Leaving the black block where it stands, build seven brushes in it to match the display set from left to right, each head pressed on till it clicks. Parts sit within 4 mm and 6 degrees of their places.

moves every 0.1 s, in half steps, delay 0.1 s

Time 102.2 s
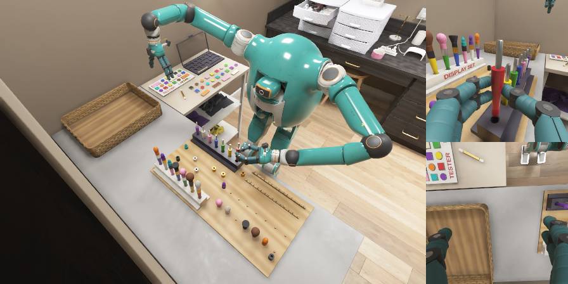C550 R429658502500600500575500434126t500425646i512574647m488574647e463616568 L524707411404513524524501597009t500514645i512486647m488488646e638656378

L499514498
L499518498
L498520501
L500528503
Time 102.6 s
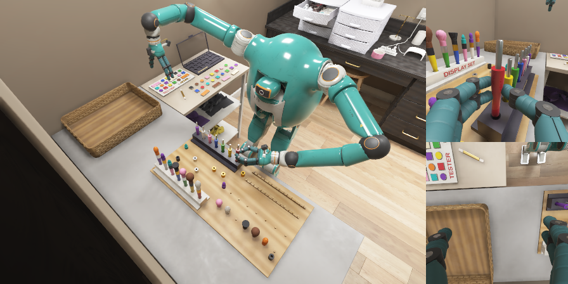C550 R429658502500600500575500434126t500425646i512574647m488574647e463616568 L523710410404513524524501597009t500514645i512486647m488488646e637658378

L500534500
L500528500
L502520499t500485493i500514495m500512495
L502512499t500495498i500505498m500504498
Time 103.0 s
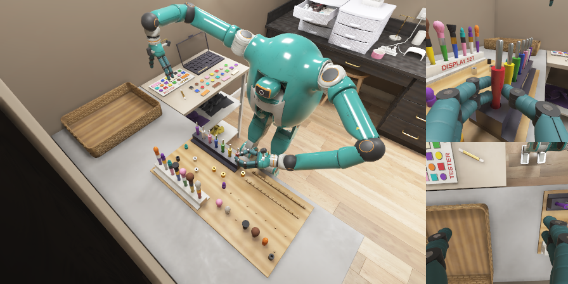C550 R429658502500600500575500434126t500425646i512574647m488574647e463616568 L523716411404513524524501597009t500514645i512486647m488488646e635662379

L500506500t500501500i500499500m500499500
Lt500502500i500498500m500498500
Lt500503500i500497500m500497500
Lt500504500i500496500m500496500
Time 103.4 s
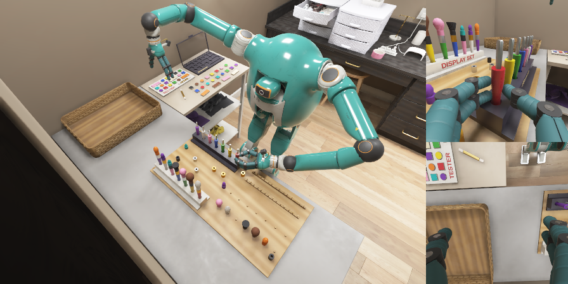C550 R429658502500600500575500434126t500425646i512574647m488574647e463616568 L523718410404513524524501597014t500516645i512484647m488486646e635663379

Lt500504500i500496500m500495500
hold
hold
Lt500501500
hold
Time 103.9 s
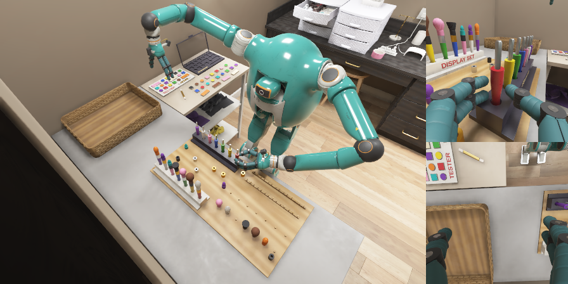C550 R429658502500600500575500434126t500425646i512574647m488574647e463616568 L523718410404513524524501597023t500521645i512480647m488480646e635663379

hold
L523484496499500498500t500502500i500499499m500498500e519474497
L542468490498498494500e540450497
L536462490491498484500
L522462494485500474500i500499500
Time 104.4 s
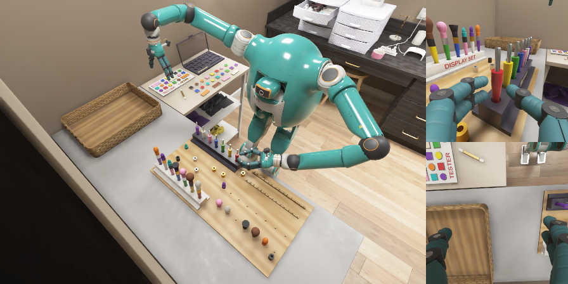C550 R429658502500600500575500434126t500425646i512574647m488574647e463616567 L528714409404515523523502597026t500522645i512479646m488479646e639658379

L514464498485504468500
L510464499488510468500
L508464501489514470500
L507462499492518470500
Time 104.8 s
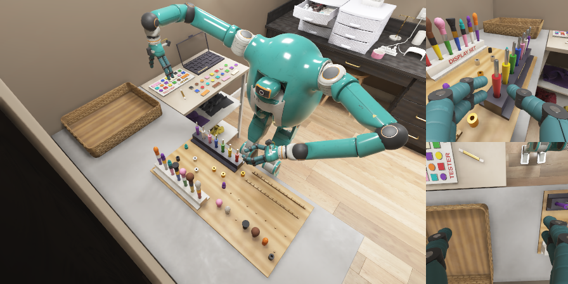C550 R429658502500600500575500434126t500425646i512574647m488574647e463616568 L532707408410538523527507596027t500523645i512479646m488479647e645643379

L506458498496520471500
L507458496498520470500
L509458498496522471500
L506456498496524474500
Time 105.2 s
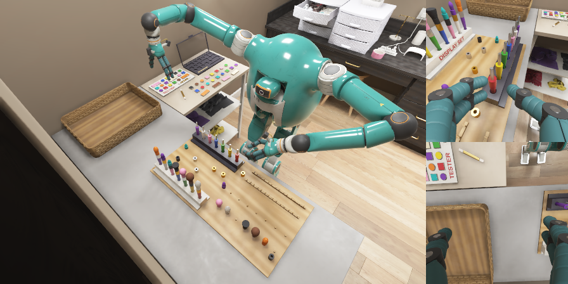C550 R429658502500600500575500434126t500425646i512574647m488574647e463616568 L534699408423556531540504592027t500523645i512479646m488479647e645633380

L504458499496526474500
L504460499495526473500
L504462499492522473500
L503464500489518472500
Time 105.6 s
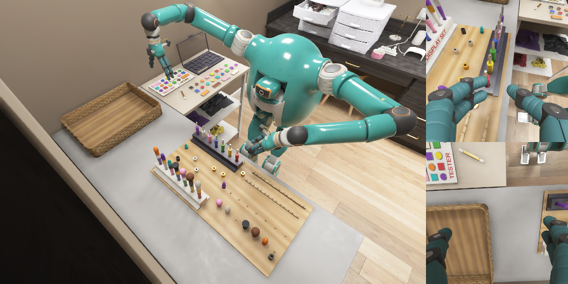C550 R429658502500600500575500434126t500425646i512574647m488574647e463616568 L536689408445572542558497581027t500523645i512479646m488479647e640628379

L503466500486516472500
L503468500482514471500
L501470502481510472500
L501470502479508473500
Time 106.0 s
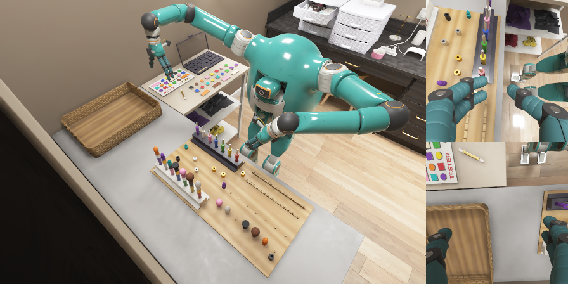C550 R429658502500600500575500434126t500425646i512574647m488574647e463616567 L537682408467586539567492574027t500523645i512479646m488479647e630621379

L503470500475506474500
L503470503473504476500e452452515
L503470503470502478500
L503468503470500481500
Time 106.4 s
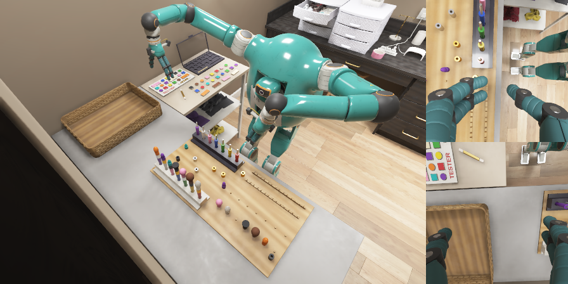C550 R429658502500600500575500434126t500425646i512574647m488574647e463616568 L538675408487596523568492573027t500523645i512479646m488479647e619612381

L505468503473498484500
L504468502475498487500
L504478502485498492500
hold
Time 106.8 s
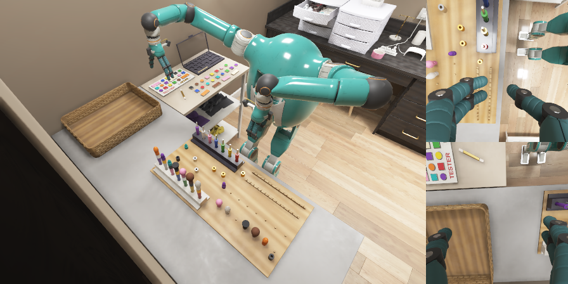C550 R429658502500600500575500434126t500425646i512574647m488574647e463616568 L539668408499600502567499574027t500523645i512479646m488479647e611604385

hold
hold
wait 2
L498502501
hold
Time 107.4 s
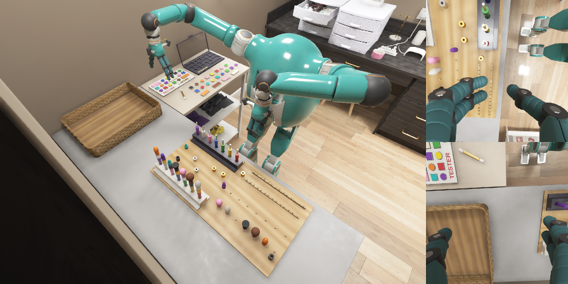C550 R429658502500600500575500434126t500425646i512574647m488574647e463616568 L540667409500600500566500575027t500523645i512479646m488479647e611603386

hold
hold
B504500500
B517499500
B533498500
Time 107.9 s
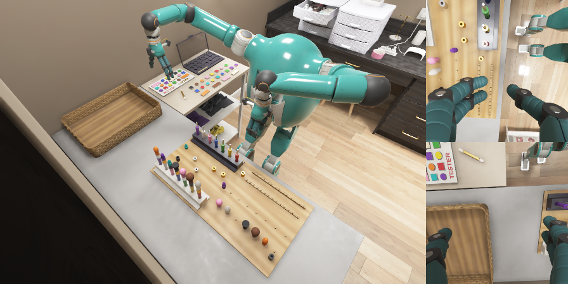C550 R429658502500600500575500434126t500425646i512574647m488574647e463616567 L539667409500600500566500575027t500523645i512479646m488479647e610603385

B544498500
B548498500
B542499500
B529499500
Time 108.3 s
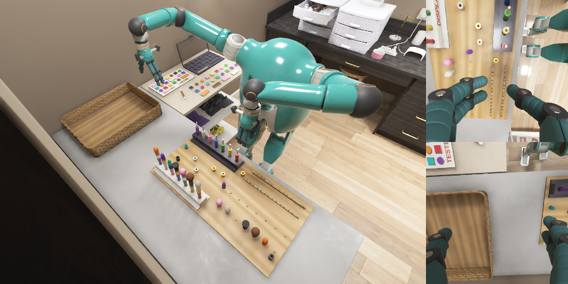C550 R416659489500600500575500434126t500425646i512574647m488574647e450616555 L526668395500600500566500575027t500523645i512479646m488479647e598603373

B512499500
hold
hold
hold
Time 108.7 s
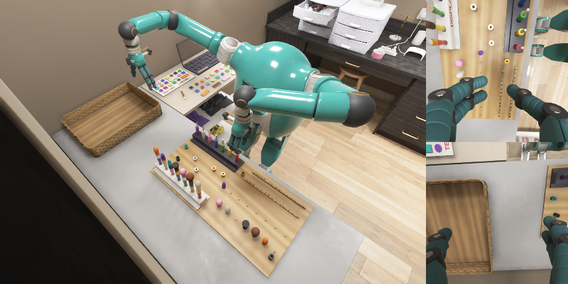C550 R410659483500600500575500434126t500425646i512574647m488574647e445616549 L521668389500600500566500575027t500523645i512479646m488479647e592603367

hold
hold
hold
hold
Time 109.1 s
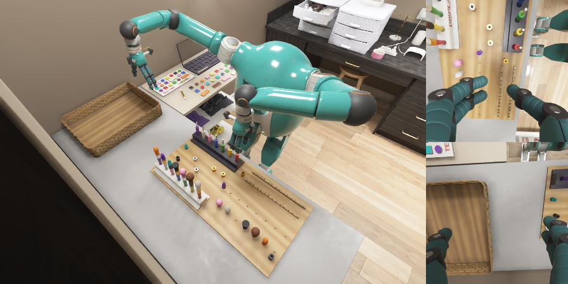C550 R411659484500600500575500434126t500425646i512574647m488574647e445616549 L522668390500600500566500575027t500523645i512479646m488479647e593603368

hold
hold
R499504498 L499504498
R499518498502500499500e490526495 L499518498502500499500e490554474
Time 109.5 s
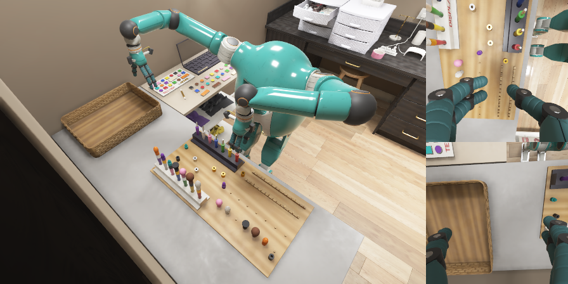C550 R411658484500600500575500434126t500425646i512574647m488574647e445616549 L522667391500600500567500575027t500523645i512479646m488479647e593603368

R497540497503500497500e482556492 L497540500503500497500e479612449
R497554497e479576492 L499556498e471644443
R499538498e487570501 L499540498e472634456
R503528503e493558501 L501530502e472618468
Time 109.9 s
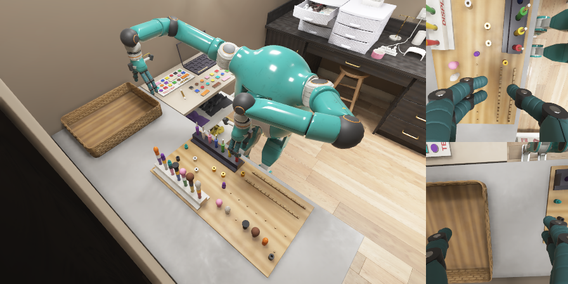C550 R411667483502600502575500434126t500425646i512574647m488574647e442626548 L521676390501600502566498575027t500523645i512479646m488479647e589623359

R504514505497500503500e497540503 L503516503497500503500e472594480
R503500503e498522504 L503502503e479562489
R503492500498500501500e498506501 Le487526498
Re500498500
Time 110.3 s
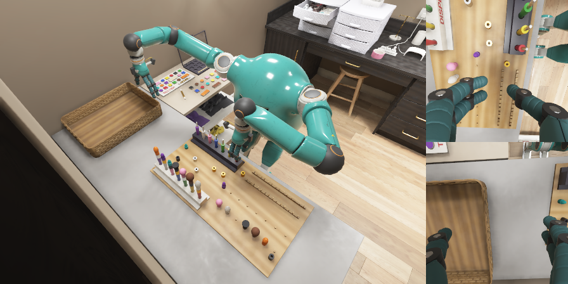C550 R411671484501600500575500433126t500425646i512574647m488574647e441636549 L522680391500600500566500575027t500523645i512479646m488479647e583644354

L500504500
hold
E499500
E487500
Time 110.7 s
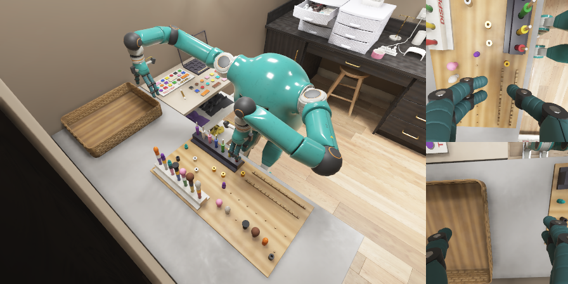C550 R411670484500600500575500433126t500425646i512574647m488574647e441635549 L522679390500600500566500575027t500523645i512479646m488479647e583645354

E471500
E461500
E469500
hold
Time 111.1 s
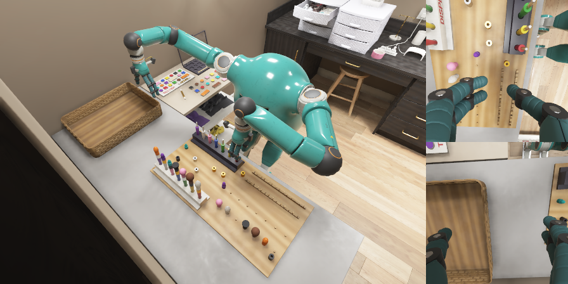C550 R411670484500600500575500433126t500425646i512574647m488574647e441635549 L522680391500600500566500575027t500523645i512479646m488479647e583645354

hold
hold
hold
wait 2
L503526505e508498499
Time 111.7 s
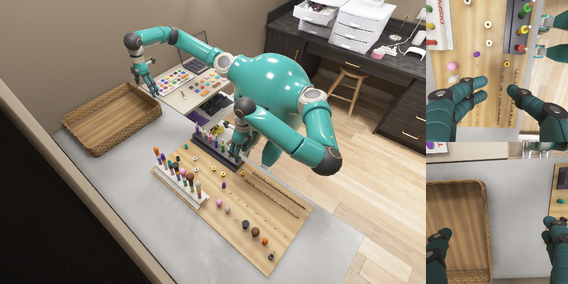C550 R411670484500600500575500433126t500425646i512574647m488574647e441635549 L522680391500600500566500575027t500523645i512479646m488479647e583645354

L508554509e521496497
L514574512t500495499i500504499m500504499e518510497
L515584513499502502500t500498500i500501500m500501500
L514588514t500493498i500505499m500506499
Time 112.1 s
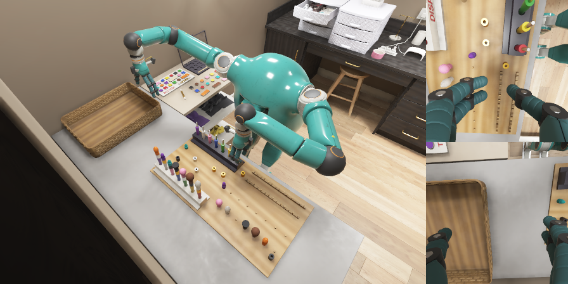C550 R411670484500600500575500433126t500425646i512574647m488574647e441635549 L523690392500600500566500575025t500522645i512479646m488479646e586646353

L513590513500500500500t500501501i500499501m500500501
L513588513t500502501i500499501
L513584513
L511572512m500499500
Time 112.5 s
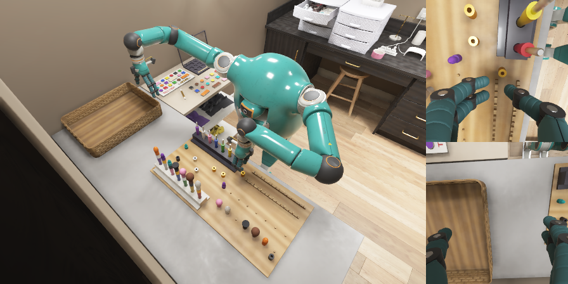C550 R411671484500600500575500433126t500425646i512574647m488574647e441635549 L526709395500600500567500574022t500520645i512481647m488481647e587656352

L508556509
L505530504
L502510501
hold
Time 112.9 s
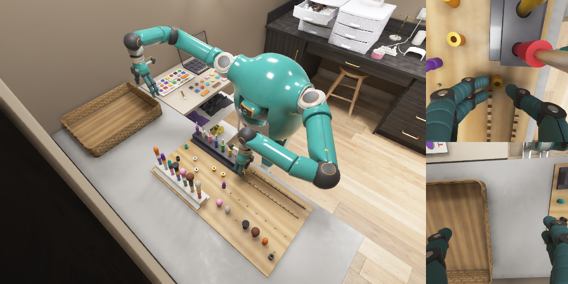C550 R411670484500600500575500433126t500425646i512574647m488574647e441635549 L528722397500600500567500574023t500521646i512480647m488481647e588664353

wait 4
L500498497
hold
hold
hold
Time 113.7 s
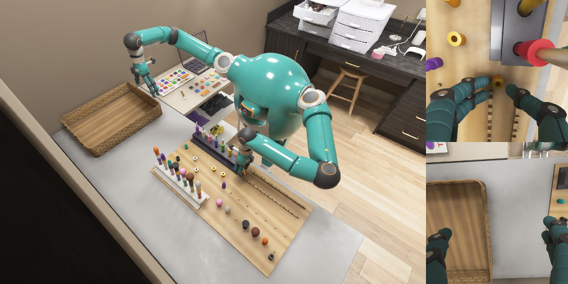C550 R411670484500600500575500433126t500425646i512574647m488574647e441635549 L528722397500600500567500574023t500521646i512480647m488480647e588663353

L505518504
L507534504499500502500
L506534502
L503526500t500496500i500505500m500505500
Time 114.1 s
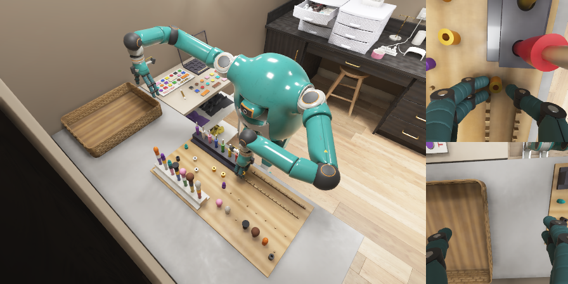C550 R411671484500600500575500433126t500425646i512574647m488574647e441635549 L529726397499600499567501574023t500521646i512480647m488480647e589666353

L502516501t500495500e500500500
L500508500t500495500i500506500m500505500e500496500
Lt500495500i500506500m500506500
L500500500t500495500i500506500m500505500
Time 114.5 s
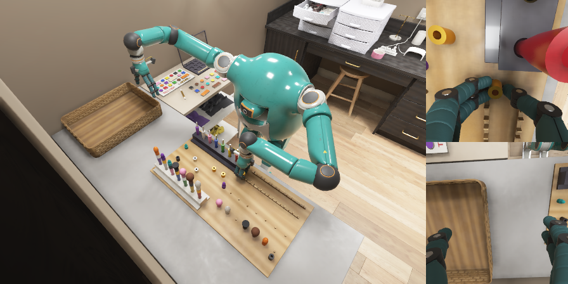C550 R411670484500600500575500433126t500425646i512574647m488574647e441635549 L529729397499600499567501574013t500516646i512485647m488485647e589667353

Lt500499500i500501500m500506500
Lt500497499i500503499m500502499
L500498500t500494497i500505498m500504498
L500488500t500491496i500507497m500505497
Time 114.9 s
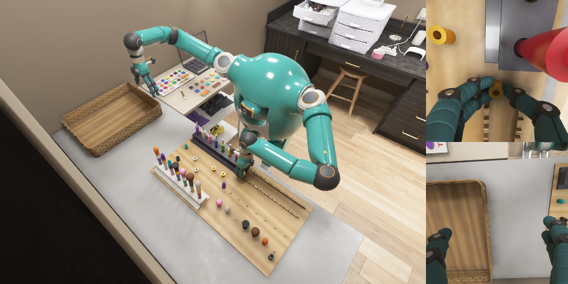C550 R411671484500600500575500433126t500425646i512574647m488574647e441635549 L529729397499600499567501574010t500515646i512487647m488488647e589667353

L500474500t500493497i500506498m500504498
L500450500
L499430502
L496416505
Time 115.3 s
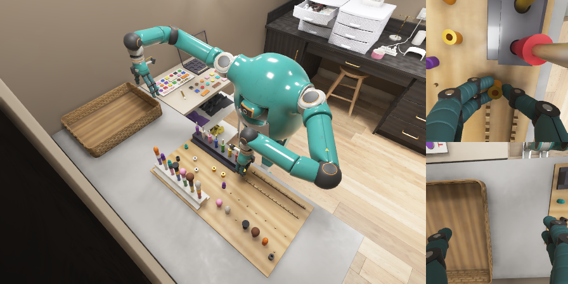C550 R411670484500600500575500433126t500425646i512574647m488574647e441635549 L529721397499600499567501574009t500514645i512488647m488488647e589663353

L493410512499500502500
L487410525
L481416539t500493497i500506497m500505498
L475430549499500502500i500507497
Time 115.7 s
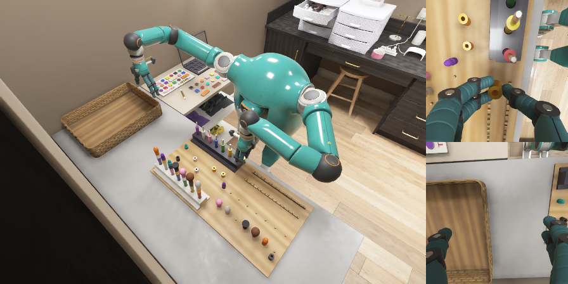C550 R411670484500600500575500433126t500425646i512574647m488574647e441635549 L527701401498600499567502574009t500514645i512488647m488488647e585653353

L472448552m500506498e434464520
L478484539t500492497e454480514
L489516522
L496518507500500500500
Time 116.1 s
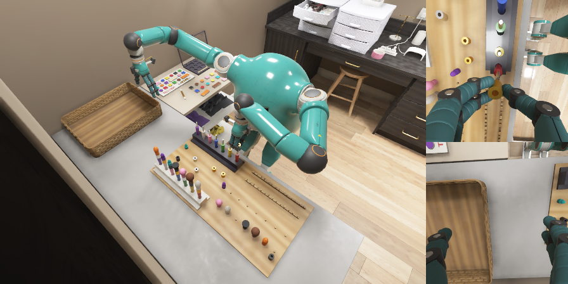C550 R411670484500600500575500433126t500425646i512574647m488574647e441635549 L522693411497600498567503574008t500514645i512488647m488488647e573646356

hold
Li500507497
L500500500
hold
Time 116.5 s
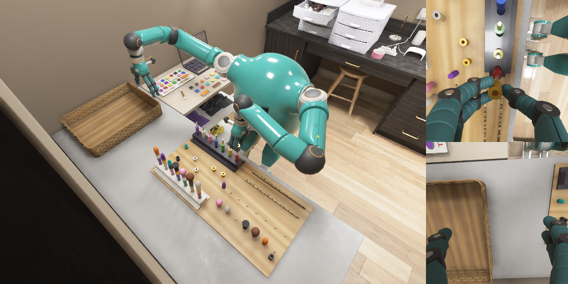C550 R411671484500600500575500433126t500425646i512574647m488574647e441635549 L522695412498600498567503574008t500514645i512488647m488488647e572647357

L500504500503500500500
L500508500
L501510498503500500500
L500510500
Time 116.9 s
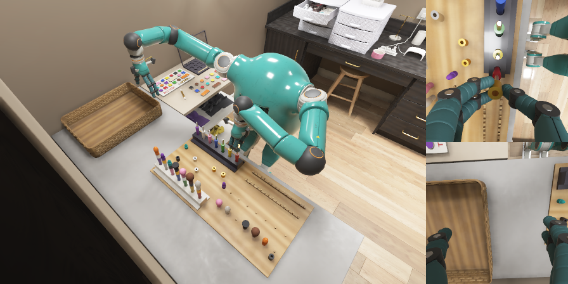C550 R411671484500600500575500433126t500425646i512574647m488574647e441635549 L522696412498600499567502574008t500514645i512488647m488488647e572648356

L500512500
L502516501
L502520501
L500522500
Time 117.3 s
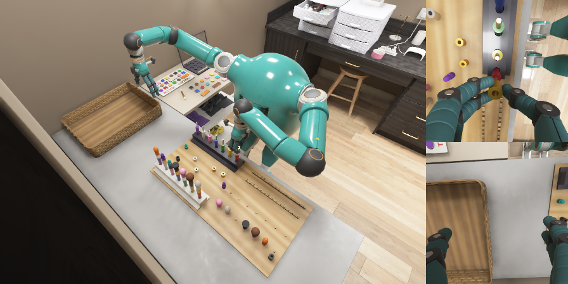C550 R411671484500600500575500433126t500425646i512574647m488574647e441635549 L522699412498600500567501574008t500514645i512488647m488488647e573650356

L500524500
L500524500
L500518500
L500510500t500494498i500505498m500505498
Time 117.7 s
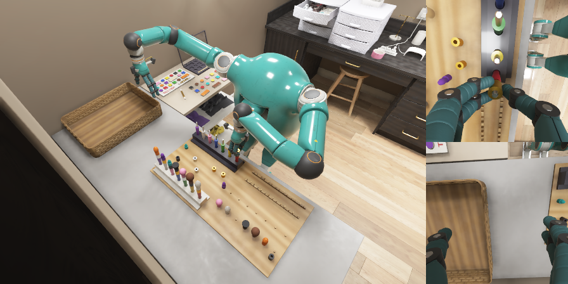C550 R411671484500600500575500433126t500425646i512574647m488574647e441635549 L522705412498600500567501574008t500514645i512488647m488488647e573653356

L500504500t500498499i500502499m500502499
L500502500t500501500i500499500m500499500
Lt500502500i500498500m500498500
Lt500503500i500497500m500496500
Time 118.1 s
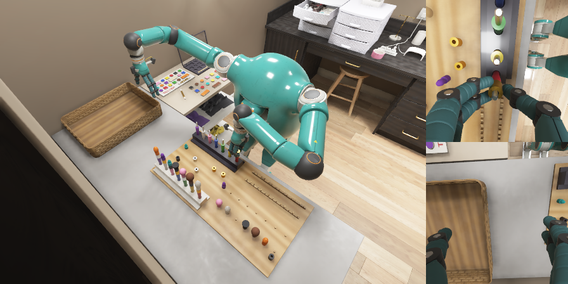C550 R411670484500600500575500433126t500425646i512574647m488574647e441635549 L522706412498600500567502574011t500515645i512487647m488487647e573654356

Lt500504500i500496500m500495500
Lt500506500i500494500m500493500
Lt500504500
L500492500
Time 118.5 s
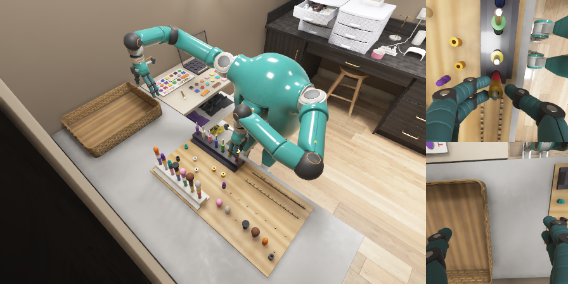C550 R411670484500600500575500433126t500425646i512574647m488574647e441635549 L522706412498600500567502574022t500520646i512482647m488482647e573654356

L500466500
L492442501m500501500
L466436503m500501500
L440448507
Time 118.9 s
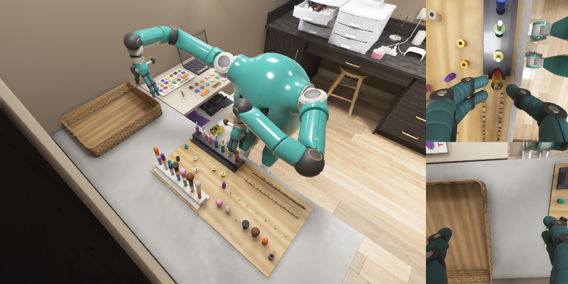C550 R411670484500600500575500433126t500425646i512574647m488574647e441635549 L521697412498600500567502574025t500522645i512480647m488480647e572650356

L419482510
L407514511
L406532510
L409538510
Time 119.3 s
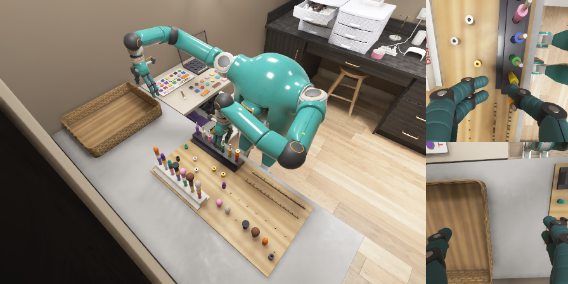C550 R411671484500600500575500433126t500425646i512574647m488574647e441635549 L502694414499600500567501574024t500522645i512480647m488480647e559648362

L410542511499500502500
L409544510
L409544510
L410544511499500502500
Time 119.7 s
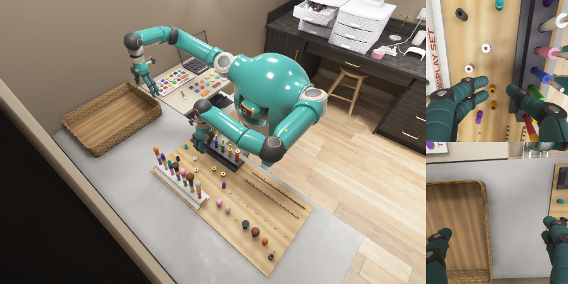C550 R411670484500600500575500433126t500425646i512574647m488574647e441635549 L482703416499600500567501574024t500522645i512480647m488480647e545653372

L410546511
L409544510
L410544508
L414544509
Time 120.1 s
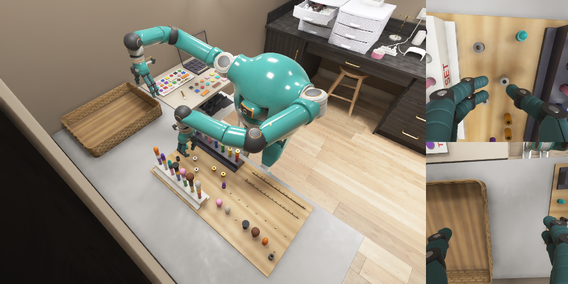C550 R411670484500600500575500433126t500425646i512574647m488574647e441635549 L462713419499600500567501574024t500522645i512480647m488480647e532657385

L431542508
L449536505
R500500500 L473520501
L492506501
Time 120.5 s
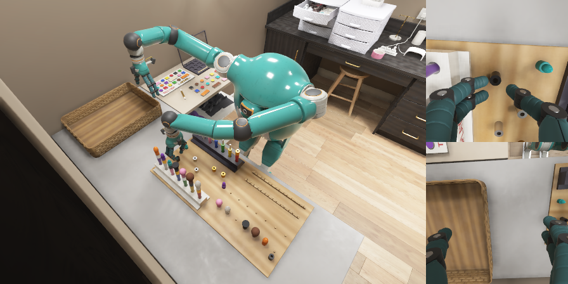C550 R411671484500600500575500433126t500425646i512574647m488574647e441635549 L449721421499600500567501575024t500522645i512480647m488480647e523660402

L498500499500500500500
L500500500
hold
hold
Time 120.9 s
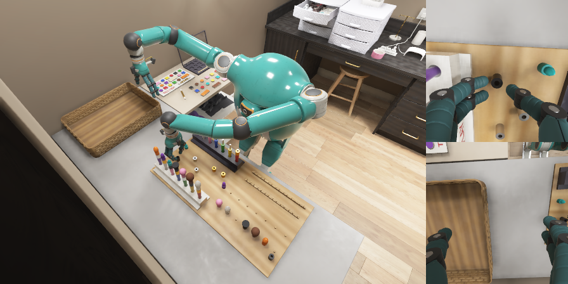C550 R411671484500600500575500433126t500425646i512574647m488574647e441635549 L449722421499600500567501574024t500522645i512480647m488480647e522661404

L501504498
L503518500
L502532501
L500532503
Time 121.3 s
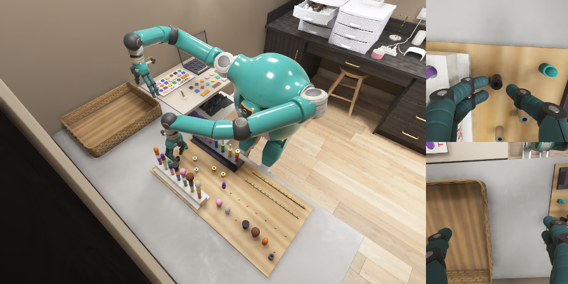C550 R411671484500600500575500433126t500425646i512574647m488574647e441635549 L449724420499600500567501575024t500522645i512480647m488480647e522662404

L500526500t500496500i500505500m500504500
L500514500t500495500m500505500
L500506500t500495500i500505500m500505500
Lt500495500i500506500m500505500
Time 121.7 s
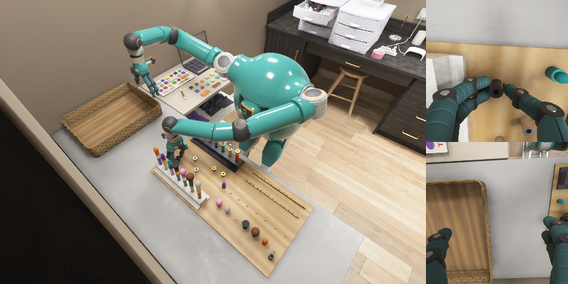C550 R411671484500600500575500433126t500425646i512574647m488574647e441635549 L449729421499600500567501575017t500518645i512484647m488484647e522664405

Lt500495500i500505500m500505500
Lt500495500i500506500m500505500
Lt500499500i500502500m500501500
L500498500t500496498i500504498m500503498
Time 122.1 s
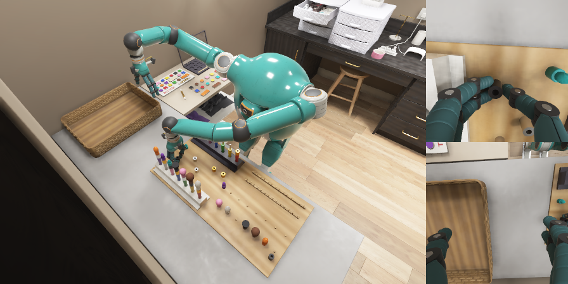C550 R411671484500600500575500433126t500425646i512574647m488574647e441635549 L449729420499600500567501574010t500515646i512487648m488488647e522665405

L502488501t500493497i500506497m500505498
L504474501t500490495i500508496m500506497
L521462499t500491496i500507497
L545454499500502500500i500507497m500506497
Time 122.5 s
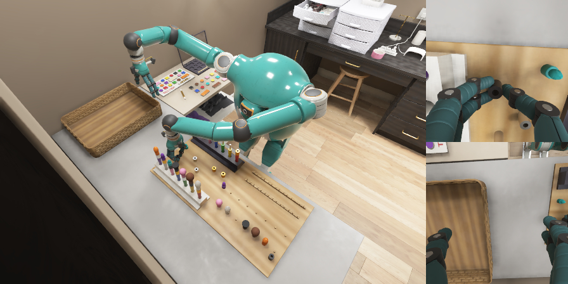C550 R411671484500600500575500433126t500425646i512574647m488574647e441635549 L450725421499600500567501574008t500514645i512488647m488488646e522663404

L567450498500506500500i500508497m500506498
L581452497500506500500
L585454498500506500500
L585454498501508498500
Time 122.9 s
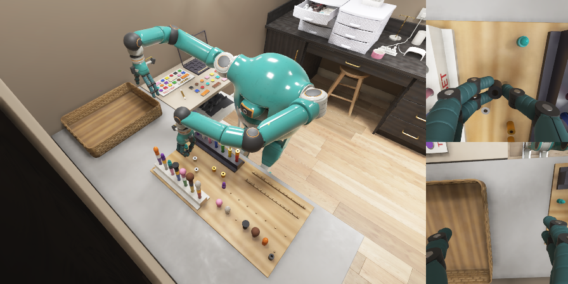C550 R411671484500600500575500433126t500425646i512574647m488574647e441635549 L465714420498600499569502572008t500513645i512488647m488488646e531658387

L585454498500508497500
L588454498498506499500
L587454499500506500500
L587454499501506498500
